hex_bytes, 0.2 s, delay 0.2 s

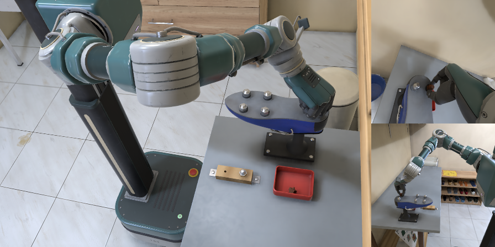R 199 692 538, 0 100 -1, 78 -1 -62, 5, tips 15 32 124, 16 60 125, 6 45 63, -10 43 56, -22 42 51. Base. Camera 896, -12 78 61, 99 16 0

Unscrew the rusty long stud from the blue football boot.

8008057F67FB80654BFFF800800800800800800800800800800800800800800800800800800
